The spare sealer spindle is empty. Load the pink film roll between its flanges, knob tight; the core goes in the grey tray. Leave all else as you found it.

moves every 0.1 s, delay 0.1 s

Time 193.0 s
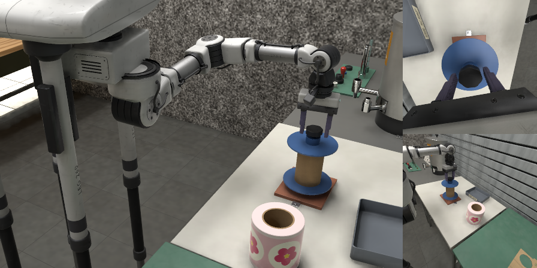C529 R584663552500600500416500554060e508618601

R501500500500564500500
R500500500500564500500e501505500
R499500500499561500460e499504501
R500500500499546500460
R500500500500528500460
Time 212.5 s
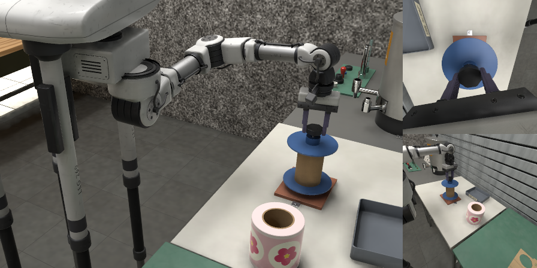C529 R584662552500600500400500508046e508617601

R501498499500439500500e499490499
R501498499501439500500
R501498499501439500500e500489498
R501498499500439500500
R501498499500439500500e499487498
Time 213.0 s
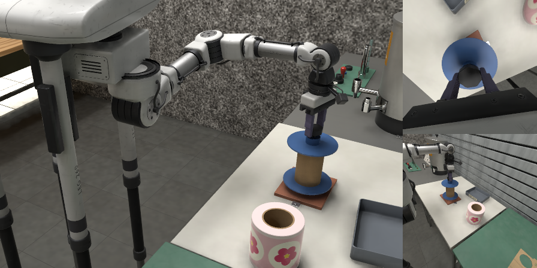C529 R584662552500600500442500418046e507613601

R501498499501439500500
R501497499501439500500e500487497
R501497499500439501500
R501497500500439501500e500486496
R501497500501439501500
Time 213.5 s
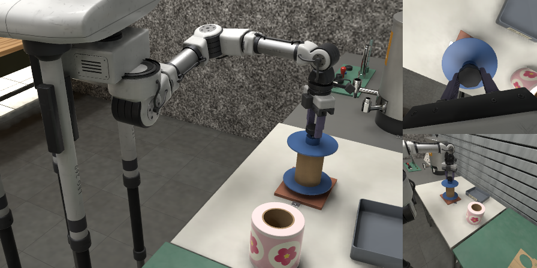C529 R584662552500600500541500409046e506608600

R501497500501439500500e499485496
R501497500501439501500
R501497500501438501500e500484495
R501497500501438501500
R501497501501439501500e499482494
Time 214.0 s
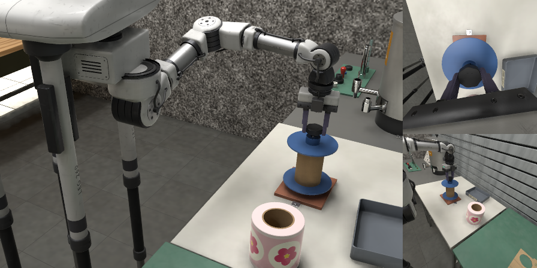C529 R584662552500600500600500491046e505602599

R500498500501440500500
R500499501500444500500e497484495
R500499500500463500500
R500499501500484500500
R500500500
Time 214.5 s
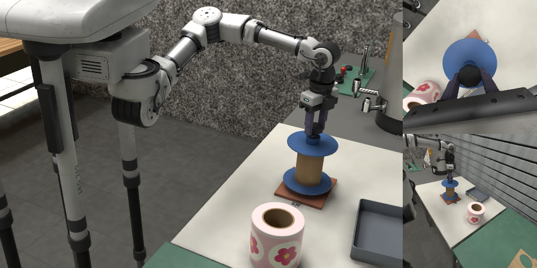C529 R584661552500600500579500561046e505595597

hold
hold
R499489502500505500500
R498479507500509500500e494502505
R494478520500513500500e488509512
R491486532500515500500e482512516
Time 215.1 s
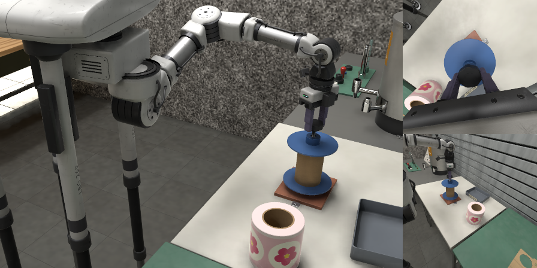C529 R583656554500600500584500555046e503597599

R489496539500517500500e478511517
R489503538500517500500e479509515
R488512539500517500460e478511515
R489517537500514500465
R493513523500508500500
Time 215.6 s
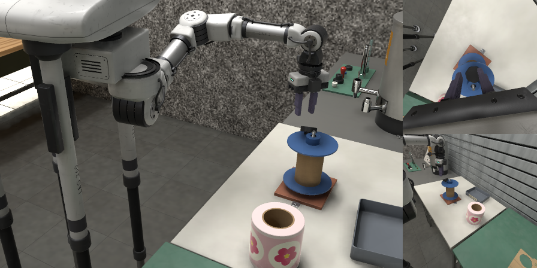C529 R578657573500600500596500528036e492603607

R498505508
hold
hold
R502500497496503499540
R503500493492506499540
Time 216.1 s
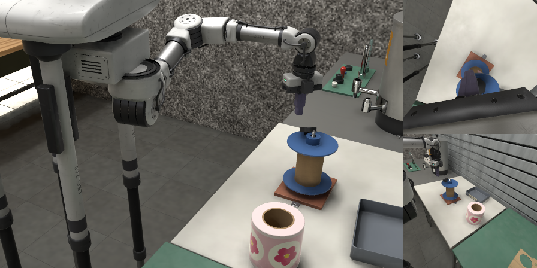C529 R577659577500600500597500524000e490604608

R505500490488508498540
R506501487486510497540
R507501487484511497540
R507501486484512497535
R507500486484511497500
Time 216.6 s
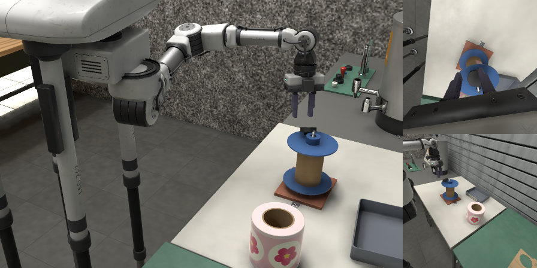C529 R579659571502597477600499508041e491615610

R506500486484511497500
R505499489487509498500
R504500492490507498500e505511499
R502500495494504499500
R501500498
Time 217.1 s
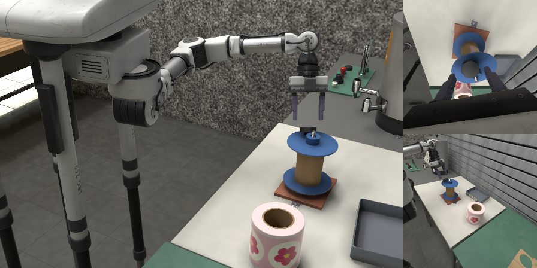C529 R582659566501590455600495492066e493623610

hold
hold
hold
R500507497
R500514493
R500518491
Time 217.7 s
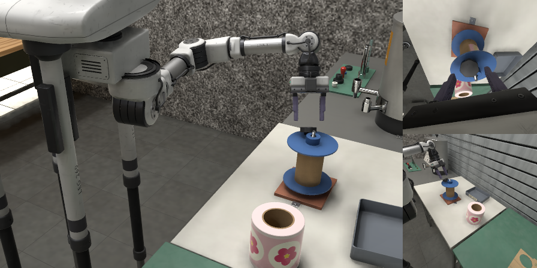C529 R582661565501589455600495492066e494624610

R500517492
R500514493
R500510494
R500506497
hold
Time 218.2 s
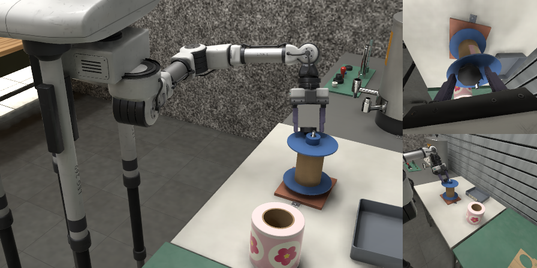C529 R582668561501589455600495492066e494628610

hold
R500500500500500500460
R500500500500500500460
R500500500500500500460
hold
R500499500500500500460
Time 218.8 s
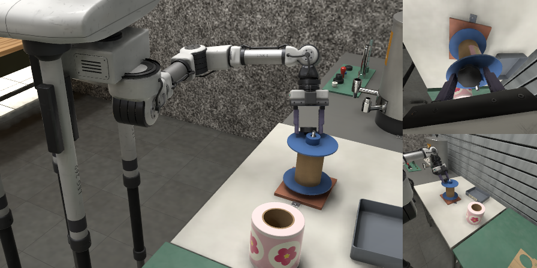C529 R582668561501589454600495492047e494628610

R500500500500500500460
R500500500500500500490
R500500500500500500490
R500499500500500500490
hold
R500500500
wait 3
R500491505500502499500
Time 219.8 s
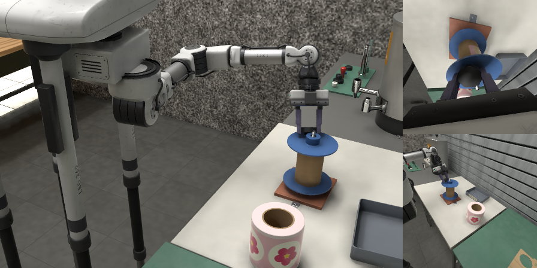C529 R582668561501589455600495492047e494628610

R499482512501504498500e497489501
R495481523504505497500e492485503
R490489533507506497500e487486505
R485499544510508497500e484489506
R483506551512509497500
